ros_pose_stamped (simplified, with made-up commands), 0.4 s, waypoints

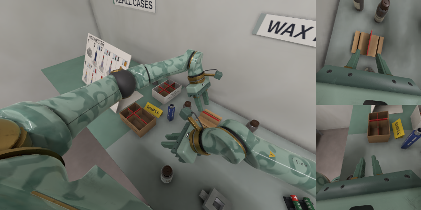R 334 123 964, 0 70 -71, 100 0 1, 20. L 588 70 940, -11 -48 -87, -98 21 1, 47. Base. Camera 139 42 1363, 59 36 -73, 52 -85 0
right_pose: {position: {x: 0.3337, y: 0.1229, z: 0.9642}, orientation: {x: -0.652, y: -0.655, z: -0.271, w: 0.268}}
right_gripper: {position: 0.0202}
left_pose: {position: {x: 0.5877, y: 0.0699, z: 0.9402}, orientation: {x: 0.610, y: -0.750, z: 0.157, w: 0.201}}
left_gripper: {position: 0.0470}
base: {forward: 0.0000, left: 0.0000, turn_left: 0.000}

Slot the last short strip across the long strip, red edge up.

right_pose: {position: {x: 0.3336, y: 0.1230, z: 0.9642}, orientation: {x: -0.652, y: -0.655, z: -0.271, w: 0.268}}
left_pose: {position: {x: 0.5837, y: 0.0433, z: 0.9065}, orientation: {x: 0.613, y: -0.749, z: 0.159, w: 0.196}}
left_gripper: {position: 0.0220}
base: {forward: 0.0002, left: 0.0002, turn_left: 0.000}
